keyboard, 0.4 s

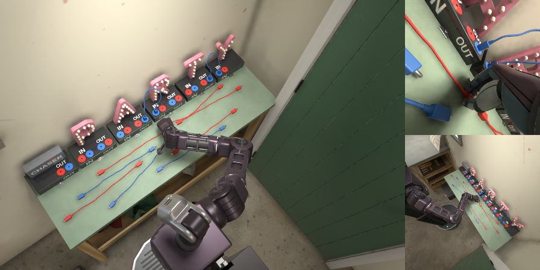R -4 1420 668, 23 94 26, -61 -7 79, 10, tips 12 27 105, 20 48 106, 5 50 106, -8 34 55, -18 33 50. Base. Camera 2285, 10 90 42, 99 -11 0

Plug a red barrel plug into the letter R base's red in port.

> d4 r30 k3 e6 j5 x10 thumb 2 14 -6 index -2 -7 -3 middle -1 -7 -4 ring 0 0 -3 little 0 0 -3
